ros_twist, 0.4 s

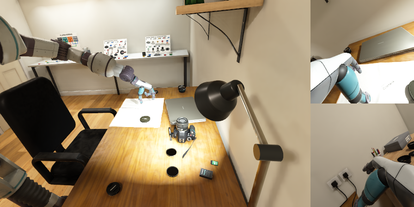R 460 -578 916, 88 32 -35, 39 -90 17, 119, tips 21 -14 152, 30 130 154, 6 130 155. L 605 621 810, 0 -1 -100, -94 -34 1, 49, tips 22 -11 153, 22 -105 155, 8 -54 93. Base. Camera 571 -462 1348, 7 88 -47, 99 -13 -9

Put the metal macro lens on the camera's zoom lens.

right_twist: {linear: {x: 0.000, y: 0.000, z: 0.000}, angular: {x: 0.00, y: 0.00, z: 0.00}}
right_gripper: {position: 0.119}
right_thumb: {thumb_x: 0.000, thumb_y: 0.000, thumb_z: 0.000}
right_index: {index_x: 0.000, index_y: 0.000, index_z: 0.000}
right_middle: {middle_x: 0.000, middle_y: 0.000, middle_z: 0.000}
left_twist: {linear: {x: 0.086, y: 0.262, z: -0.006}, angular: {x: 0.00, y: 0.02, z: 0.44}}
left_gripper: {position: 0.049}
left_thumb: {thumb_x: 0.000, thumb_y: 0.000, thumb_z: 0.000}
left_index: {index_x: 0.000, index_y: 0.000, index_z: 0.000}
left_middle: {middle_x: 0.000, middle_y: 0.000, middle_z: 0.000}
cmd_vel: {linear: {x: 0.000, y: 0.000}, angular: {z: 0.000}}
